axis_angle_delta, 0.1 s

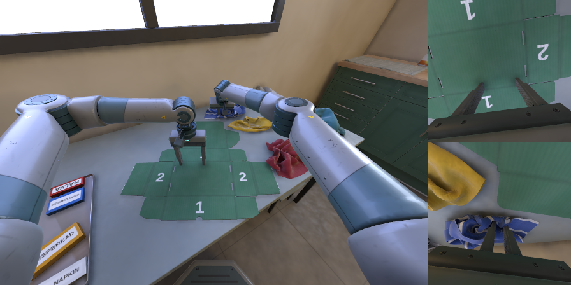R 925 -41 23, 56 1 -83, -1 100 0, 20. L 540 97 15, 0 0 -100, -1 100 0, 89. Base. Head 0 43. Camera 138 1 510, 73 0 -68, 0 -100 0

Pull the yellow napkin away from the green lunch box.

right position: 0.0 0.0 0.0; gripper: 2.9
left position: 0.0 0.1 -0.7; rotation: 0.15 0.87 -0.48 0.1; gripper: 9.0
base: 0.0 0.0 0.0
